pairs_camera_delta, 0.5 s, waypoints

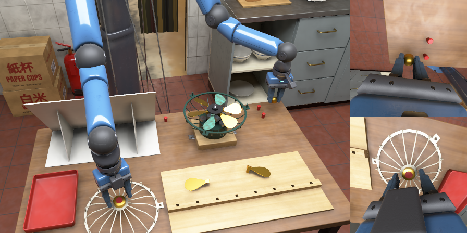R -172 244 959, 8 82 57, -85 35 -38, 56. L 419 -75 1341, 0 75 67, -100 4 -4, 27. Base. Camera 901, -1 -75 -67

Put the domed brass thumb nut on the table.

R: position x=+0 y=+0 z=+0 | L: position x=+20 y=+25 z=+36 rotation rx=-0.1 ry=+0.4 rz=-0.4 grip=-27 | base forward=+0 left=+0 turn_left=+0.0
